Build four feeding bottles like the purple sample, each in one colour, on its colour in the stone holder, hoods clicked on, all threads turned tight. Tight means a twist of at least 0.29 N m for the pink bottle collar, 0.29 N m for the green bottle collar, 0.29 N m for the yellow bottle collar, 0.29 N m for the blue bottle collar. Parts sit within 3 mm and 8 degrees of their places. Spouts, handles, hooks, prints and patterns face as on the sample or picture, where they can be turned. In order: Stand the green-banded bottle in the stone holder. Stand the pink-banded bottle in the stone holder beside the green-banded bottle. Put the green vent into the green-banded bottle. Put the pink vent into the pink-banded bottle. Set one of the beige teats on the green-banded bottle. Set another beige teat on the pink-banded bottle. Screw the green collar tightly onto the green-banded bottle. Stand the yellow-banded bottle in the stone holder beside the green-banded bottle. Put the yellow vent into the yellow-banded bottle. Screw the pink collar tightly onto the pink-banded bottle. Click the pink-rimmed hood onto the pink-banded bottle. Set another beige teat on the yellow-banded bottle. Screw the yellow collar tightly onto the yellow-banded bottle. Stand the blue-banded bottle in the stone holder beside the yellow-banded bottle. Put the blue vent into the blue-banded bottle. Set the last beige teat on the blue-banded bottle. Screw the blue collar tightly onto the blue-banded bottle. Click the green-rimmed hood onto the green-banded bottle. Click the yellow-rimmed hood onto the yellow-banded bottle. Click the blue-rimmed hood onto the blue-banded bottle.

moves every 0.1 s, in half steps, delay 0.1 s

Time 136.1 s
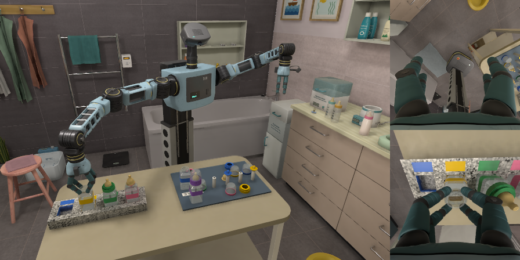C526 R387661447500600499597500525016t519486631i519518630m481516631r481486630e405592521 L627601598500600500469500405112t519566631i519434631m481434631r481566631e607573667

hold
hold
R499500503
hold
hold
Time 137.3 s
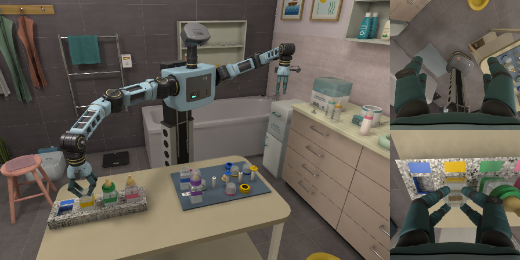C526 R388664447500600499597500525020t519484631i519520630m481518631r481484631e405592520 L627601598500600500469500405112t519566631i519434631m481434631r481566631e607573667

R502458504t499493500i500506501m500506500r500493500
R511444506i500499500m500502500
R528428510i500497500
R550420516
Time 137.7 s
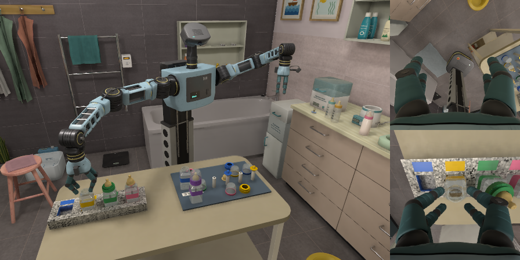C526 R388658447500600499597500526038t518474631i519528631m481526631r481474631e404591522 L627601598500600500469500405112t519566631i519434631m481434631r481566631e607573667

R584422525500498500500
R617436535
R647456545
R666476549502498499500e486498519
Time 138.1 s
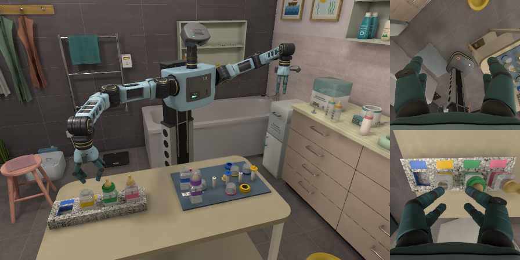C526 R399647450500600499597500526036t518474631i519526631m481526631r481474631e400588527 L627601598500600500469500405112t519566631i519434631m481434631r481566631e607573667

R676492552502496499500e497504503
R680500552e508508488
R683504553
R683504553501498497500
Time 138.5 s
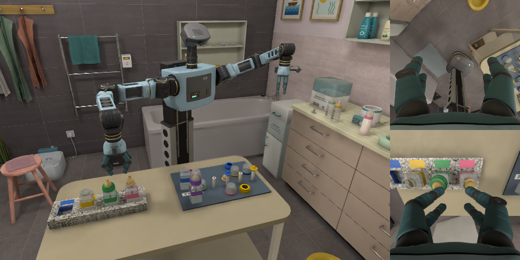C526 R425644457499600499596501527036t518474631i519526631m481526631r481474631e398588529 L627601598500600500469500405112t519566631i519434631m481434631r481566631e607573667

R684504555501496497500
R684504555
R682506556
R681506554501496497500
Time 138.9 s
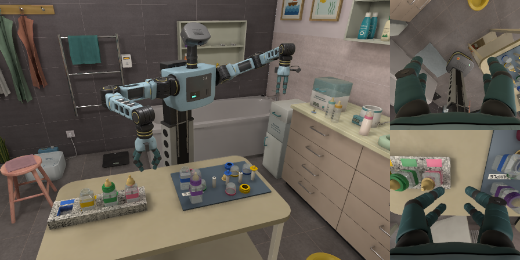C526 R454644464499600499596501529036t518474631i519526631m481526631r481474631e403589523 L627601598500600500469500405112t519566631i519434631m481434631r481566631e607573667

R683506553
R683504553501496497500
R683504553e618516429
R681504554501496497500e631516436
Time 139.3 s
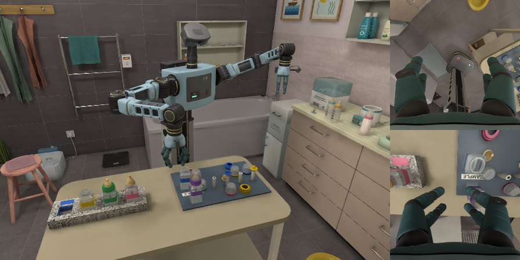C526 R482645472499600499595501530036t518474631i519526631m481526631r481474631e416593511 L627601598500600500469500405112t519566631i519434631m481434631r481566631e607573667

R681504554
R681504554
R681504554501496497500
R681504554
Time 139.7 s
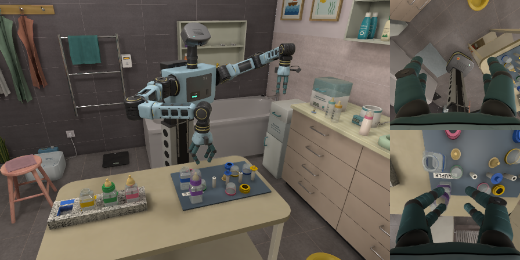C526 R511646480499600499595501532036t518474631i519526631m481526631r481474631e437595501 L627601598500600500469500405112t519566631i519434631m481434631r481566631e607573667

R681504554499496498500
R679506555
R678514553
R674526553499498498500
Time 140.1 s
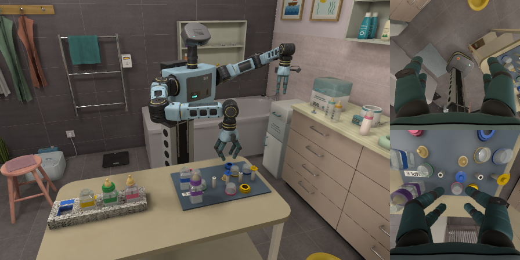C526 R539647487499600500594501533036t518474631i519526631m481526631r481474631e464597500 L627602598500600500469500405112t519566631i519434631m481434631r481566631e607573667

R656550547499496498500
R633570542
R595586530
R561588520
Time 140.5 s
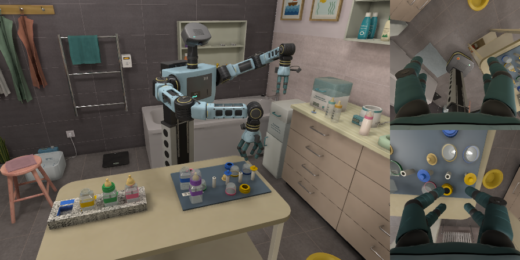C526 R565653494499600501594501535036t518474631i519526631m481526631r481474631e490598509 L627602598500600500469500405112t519566631i519434631m481434631r481566631e607573667

R532576508
R512560503
R503536501
hold
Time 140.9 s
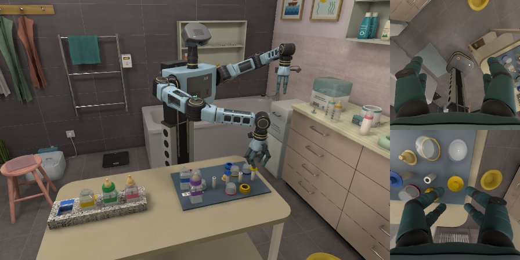C526 R574665497499600500594501535036t518474631i519526631m481526631r481474631e500603517 L627602598500600500469500405112t519566631i519434631m481434631r481566631e607573667

hold
R496500502499500498500
R496500500
hold
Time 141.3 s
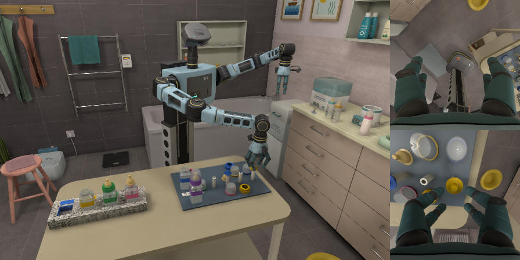C526 R574668497500600500594500535036t518474631i519526631m481526631r481474631e500604518 L627602598500600500469500405112t519566631i519434631m481434631r481566631e607573667

hold
hold
R496508500
R496516500
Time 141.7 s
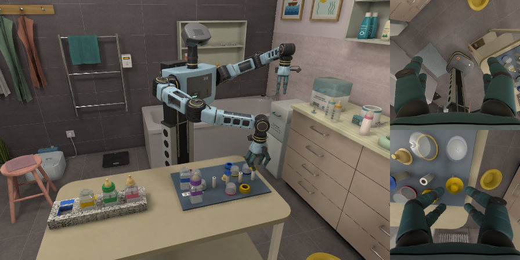C526 R574668497500600500594500535036t518474631i519526631m481526631r481474631e500604518 L627602598500600500469500405112t519566631i519434631m481434631r481566631e607573667

R496520500
R496518500
hold
R496506502
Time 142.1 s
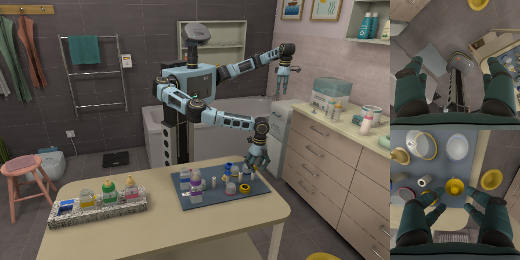C526 R574671497500600500594500535036t518474631i519526631m481526631r481474631e500605518 L627602598500600500469500405112t519566631i519434631m481434631r481566631e607573667

hold
hold
hold
Rt500505500i500495500m500495500r500505500
hold
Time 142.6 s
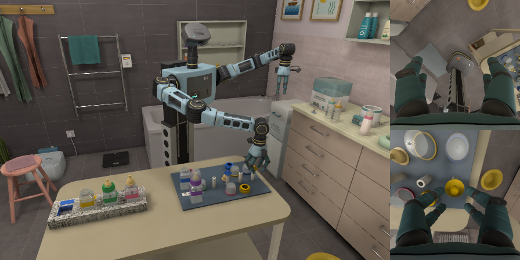C526 R574672497500600500594500535036t518474631i519526631m481526631r481474631e500606518 L627602598500600500469500405112t519566631i519434631m481434631r481566631e607573667

Rm500495500
R496498500t500504500i500495500m500495500r500504500
Rt500504500m500495500r500504500
Rt500505500i500495500m500495500r500504500
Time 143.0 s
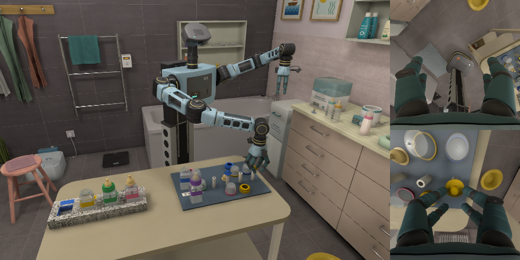C526 R574671497500600500594500535025t518480631i519520631m481520631r481480631e500606518 L627602598500600500469500405112t519566631i519434631m481434631r481566631e607573667

Rt500505500i500495500m500495500r500504500
Rt500502500i500495500m500495500r500504500
Rt500499500i500501500m500495500r500504500
Rm500495500r500504500
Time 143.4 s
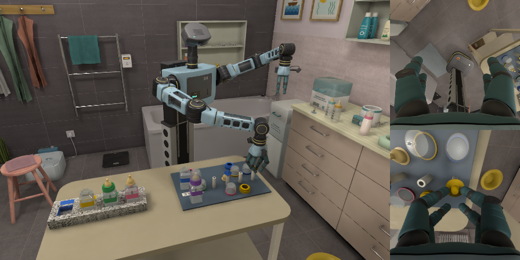C526 R574671497500600500594500535018t518483631i519517631m481514631r481485631e500605518 L627602598500600500469500405112t519566631i519434631m481434631r481566631e607573667

Rm500495500r500504500
Rm500495500r500504500
Rm500495500r500504500
Rm500495500r500504500
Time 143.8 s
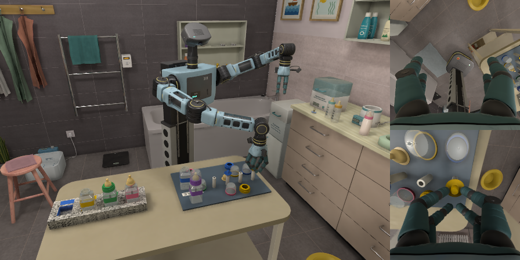C526 R574671497500600500594500535019t518483631i519517631m481509631r481489631e500605518 L627602598500600500469500405112t519566631i519434631m481434631r481566631e607573667

Rr500504500
Rr500504500
Rt500502499i500496499m500496498r500503498
Rt500506498i500491497m500491495r500508496
Rt500509497i500486495m500486493r500512494
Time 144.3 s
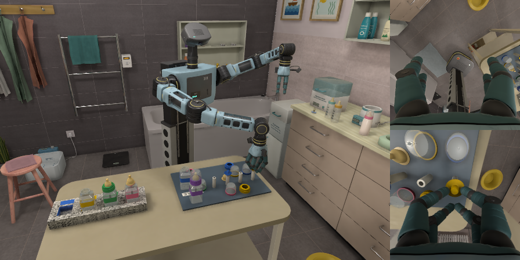C526 R574671497500600500594500535018t518483631i519517631m481506632r481492631e500605518 L627602598500600500469500405112t519566631i519434631m481434631r481566631e607573667

hold
R496498502
R496490502
R496480502
R496462502
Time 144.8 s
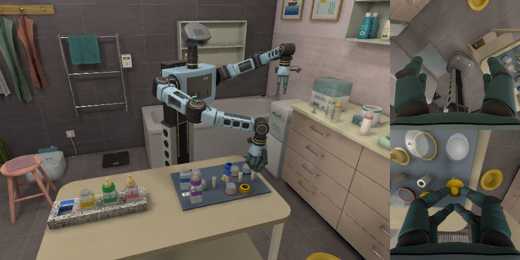C526 R574671497500600500594500535017t518484630i519517631m481504631r481493630e500605518 L627602598500600500469500405112t519566631i519434631m481434631r481566631e607573667

R496442502
R496416502
R491394499
R461384490
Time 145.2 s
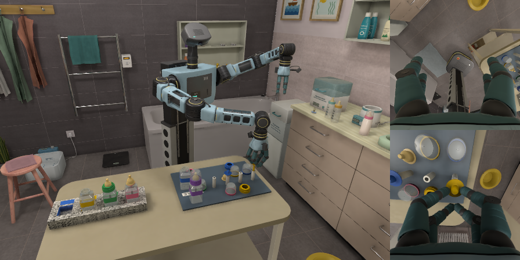C526 R574662497500600499594500535017t518484630i519517631m481504631r481493630e499602516 L627602598500600500469500405112t519566631i519434631m481434631r481566631e607573667

R426382479
R384404466
R354428457503502501500
R335456452
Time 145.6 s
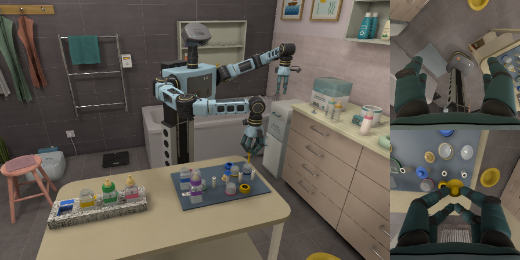C526 R563644493501600499594500535017t518484630i519517631m481504631r481493630e489595508 L627602598500600500469500405112t519566631i519434631m481434631r481566631e607573667

R328472451
R325482450501504502500
R323486451
R323486451e341490499
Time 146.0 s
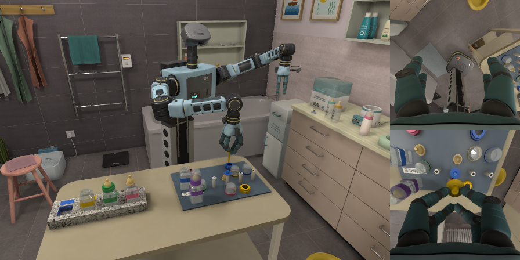C526 R537639486501600499594499534017t518484630i519517631m481504631r481493630e464594500 L627602598500600500469500405112t519566631i519434631m481434631r481566631e607573667

R323488451501502502500
R326488452
R326488452502504504500
R326488452
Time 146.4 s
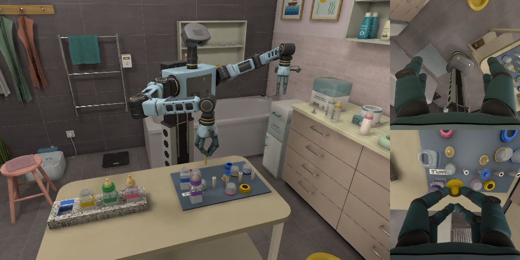C526 R510637478501600499595499533017t518484630i519517631m481504631r481493630e439593501 L627601598500600500469500405112t519566631i519434631m481434631r481566631e607574667

R325488450501504502500
R325486450
R325486450501504502500
R325486450
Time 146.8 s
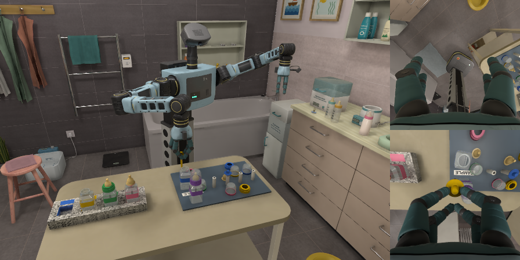C526 R483635470501600500595499531017t518484630i519517631m481504631r481493630e420592509 L627601598500600500469500405112t519566631i519434631m481434631r481566631e607574667

R325486450
R326486452501502502500
R324488453501504502500
R324486453
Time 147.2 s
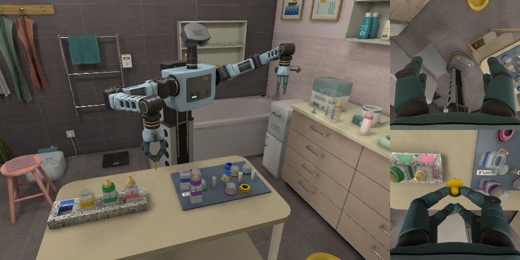C526 R456633462501600500596499530017t518484630i519517631m481504631r481493630e407590519 L627601598500600500469500405112t519566631i519434631m481434631r481566631e607574667

R323486451
R325486450498502501500
R326488452499504503500
R326490452
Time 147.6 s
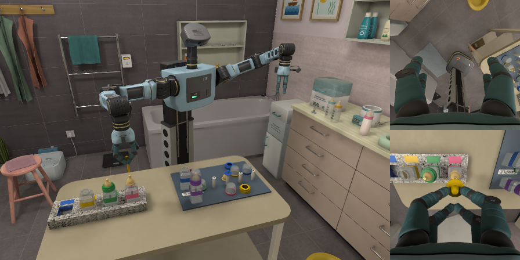C526 R429631454501600501596499528017t518484630i519517631m481504631r481493630e402589524 L627601598500600500469500405112t519566631i519434631m481434631r481566631e607573667

R326496452
R336512456499502503500
R353532460499502503500
R384552471
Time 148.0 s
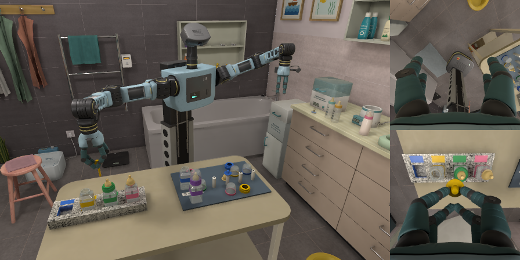C526 R402631446501600501596498527017t518484630i519517631m481504631r481493630e403589522 L627601598500600500469500405112t519566631i519434631m481434631r481566631e607573667

R416564481
R450560490
R472548496497502503500
R487528501
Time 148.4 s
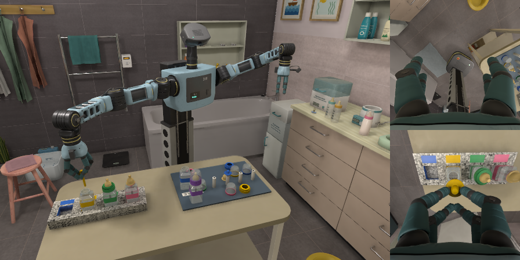C526 R389640443501600501597499526017t518484630i519517631m481504631r481493630e409590517 L627601598500600500469500405112t519566631i519434631m481434631r481566631e607573667

R494514502
hold
hold
hold
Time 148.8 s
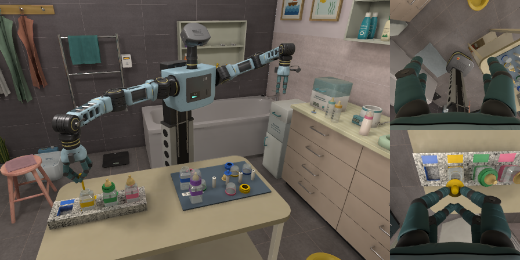C526 R388643443500600500597500525017t518484630i519517631m481504631r481493630e409591517 L627601598500600500469500405112t519566631i519434631m481434631r481566631e607573667

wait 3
R502496504
R504496505
hold
R502498504
hold
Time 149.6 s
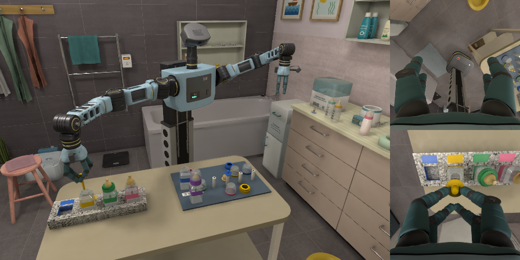C526 R389643443500600500597500525017t518484630i519517631m481504631r481493630e408591517 L627601598500600500469500405112t519566631i519434631m481434631r481566631e607573667

hold
hold
R502510504
R502526504502500499500
R502550504
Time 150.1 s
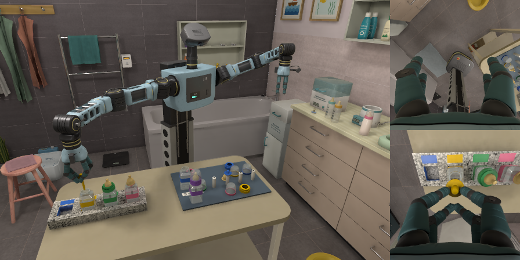C526 R389644443500600500597500525017t518484630i519517631m481504631r481493630e408591517 L627601598500600500469500405112t519566631i519434631m481434631r481566631e607573667

R502568504
R500572504
R500564504
R499548503
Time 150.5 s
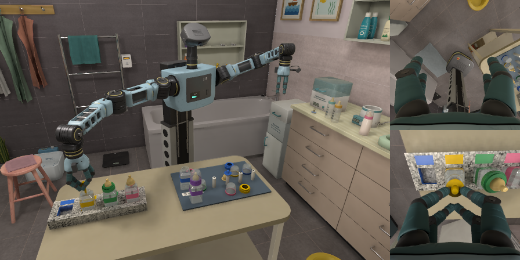C526 R389654443500600501597500525017t518484630i519517631m481504631r481493630e409593516 L627601598500600500469500405112t519566631i519434631m481434631r481566631e607573667

R499534503
hold
hold
hold
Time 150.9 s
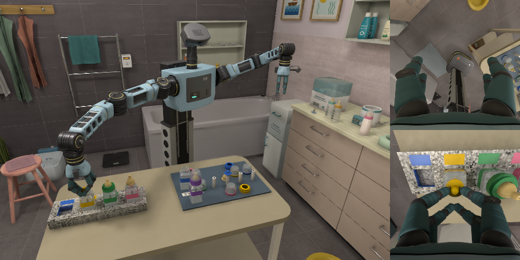C526 R389660443500600501597499525017t518484630i519517631m481504631r481493630e410595516 L627601598500600500469500405112t519566631i519434631m481434631r481566631e607573667

hold
Ri500487496m500489494r500511495
R502496504t500502499i500494498m500498498r500503498
R502492504t500492501i500506500m500515501r500487501
R502488504t500485501i500515500m500526501r500476501
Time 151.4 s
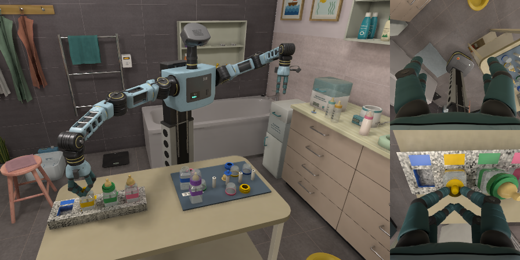C526 R389660443500600501597500525017t518483630i519516631m481505631r481492630e410595516 L627601598500600500469500405112t519566631i519434631m481434631r481566631e607573667

R502482504500498500500t500485501i500517501m500526501r500477501
R502474504
R508460508500494500500i500505500m500508499
R514448512498488501500
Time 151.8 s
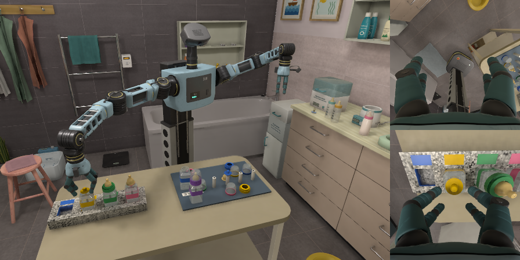C526 R389657443500600501597500526047t518468631i519531631m481531632r481470631e410594516 L627601598500600500469500405112t519566631i519434631m481434631r481566631e607573667

R534438525500470500500
R554432540500452500500
R584442560500428500500
R607458579499408498500
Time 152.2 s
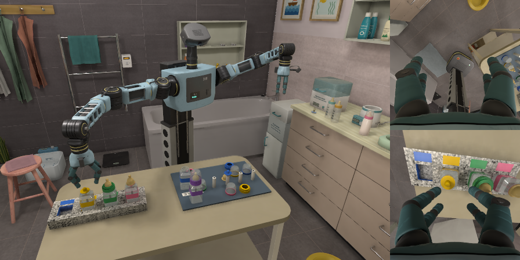C526 R395648447500600500591500542048t518468631i519532631m481532631r481468631e404590521 L627601598500600500469500405112t519566631i519434631m481434631r481566631e607573667

R628480592501390497500e452470572
R642498601501378497500e463478561
R649510607504372498500e473490548
R652516608504370498500
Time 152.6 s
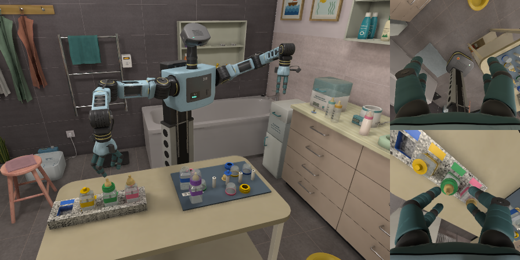C526 R414645460499600499553501585048t518468631i519532631m481532631r481468631e396584533 L627601598500600500469500405112t519566631i519434631m481434631r481566631e607574667

R652518608504368498500
R652518608504368498500
R652520608503368497500
R652520608503368497500
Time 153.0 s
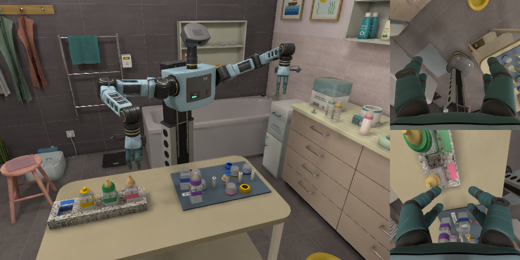C526 R438647476498600499485500599048t518468631i519532631m481532631r481468631e394583537 L627601598500600500469500405112t519566631i519434631m481434631r481566631e607573667

R652520608503368497500
R652520608504368498500
R651522606502368499500
R650528604502370499500
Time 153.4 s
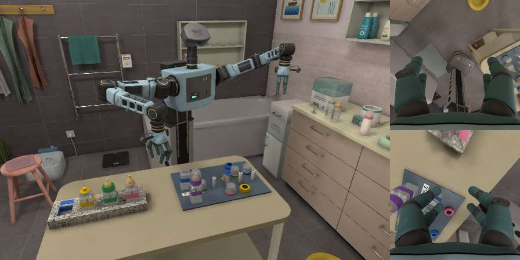C526 R462651492499600499424499565048t518468631i519532631m481532631r481468631e397584532 L627601598500600500469500405112t519566631i519434631m481434631r481566631e607573667

R642548601503374497500
R633572594503384497500
R609598578503404497500
R585614562501426497500e584566441
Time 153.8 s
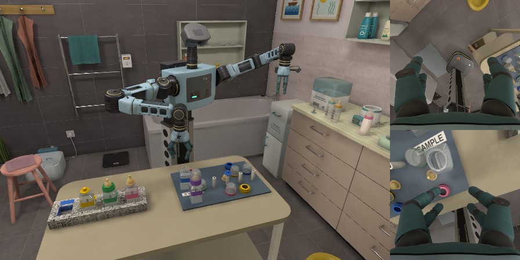C526 R484659507499600500400499503048t518468631i519532631m481532631r481468631e408592518 L627602598500600500469500405112t519566631i519434631m481434631r481566631e607573667

R555616542501452497500
R533606527499470498500
R515584515
R506560508
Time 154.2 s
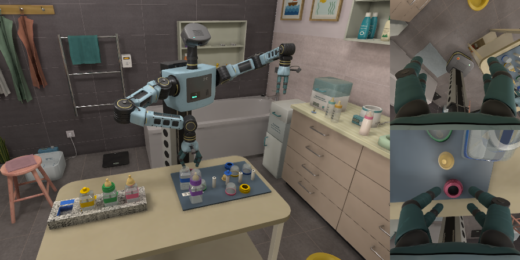C526 R493676513499600500403499476048t518468631i519532631m481532631r481468631e419602510 L627602598500600500469500405112t519566631i519434631m481434631r481566631e607574667

R500536504
hold
hold
hold
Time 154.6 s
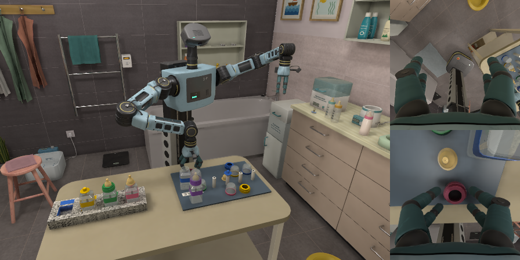C526 R494682514499600500403499475048t518468631i519532631m481532631r481468631e421605510 L627601598500600500469500405112t519566631i519434631m481434631r481566631e607574667

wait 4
R497500499
hold
hold
hold
R498506501502500499500
R499516503
R499524503
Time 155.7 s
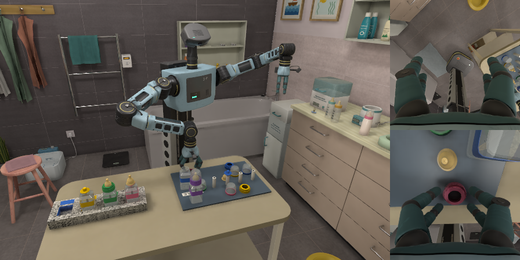C526 R494682513500600500403500475048t518468631i519532631m481532631r481468631e421605510 L627602598500600500469500405112t519566631i519434631m481434631r481566631e607574667

R499530503
R501526502
R498520501
R498512501
